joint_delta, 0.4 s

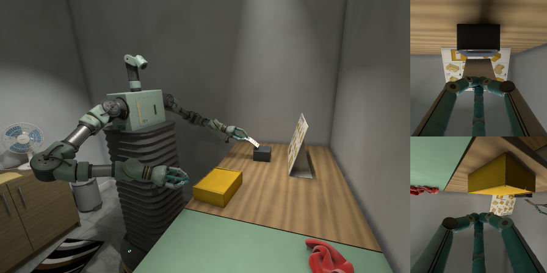R joints 27 66 -61 123 -1 -21 11, 482 -199 145, 74 58 -35, -39 79 47, 0, tips 0 -7 146, 6 4 147, -7 4 147. L joints -8 59 -6 113 15 -43 9, 529 471 150, 92 12 -37, -30 83 -47, 0, tips 0 7 146, 6 -3 146, -7 -4 147. Torso joints 408. Base. Camera 965 -792 561, -50 82 -28, 86 50 -7

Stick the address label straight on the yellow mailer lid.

R745504288518712402339532t500482500i514509500m486508500 L573473399593486347577500t500491496i488507492m513507492 B500500500
